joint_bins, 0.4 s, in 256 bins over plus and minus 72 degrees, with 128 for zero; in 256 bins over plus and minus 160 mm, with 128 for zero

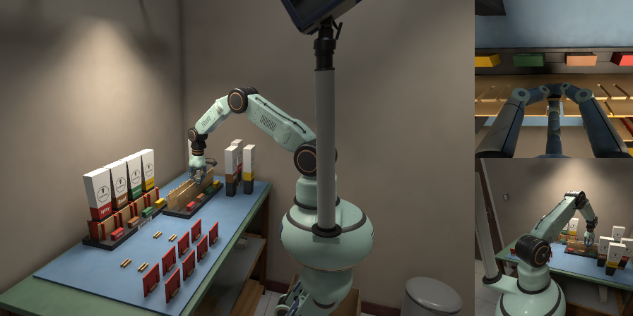R joints 23 51 73 3 49 -83, 569 -243 105, 3 -1 -100, 52 86 0, 0, tips 0 -7 145, 5 2 145, -10 6 147. Torso joints 303. Base. Camera -100 1114 693, 31 -91 -29, -95 -32 1

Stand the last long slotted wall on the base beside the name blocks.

127 128 129 128 127 129 45 128 128 128 128 128 128 128 128 128 128 128 128 128
